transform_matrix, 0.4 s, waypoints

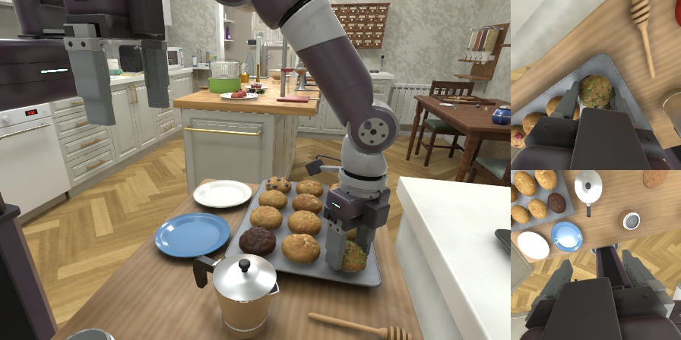R 282 57 304, 0 0 -100, 0 -100 0, 94. L 567 191 47, -1 0 -100, -67 -75 1, 59. Camera 526 -238 370, -26 88 -39, 96 29 1
right matrix: 1.000 0.000 -0.001 0.282 0.000 -1.000 -0.002 0.057 -0.001 0.002 -1.000 0.304; gripper: 0.094
left matrix: 0.746 -0.666 -0.008 0.567 -0.666 -0.746 -0.002 0.191 -0.005 0.007 -1.000 0.047; gripper: 0.059

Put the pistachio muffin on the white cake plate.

right matrix: 1.000 0.000 0.000 0.282 0.000 -1.000 -0.001 0.057 0.000 0.001 -1.000 0.304
left matrix: 0.746 -0.665 -0.008 0.561 -0.665 -0.746 -0.002 0.195 -0.005 0.007 -1.000 0.107; gripper: 0.058
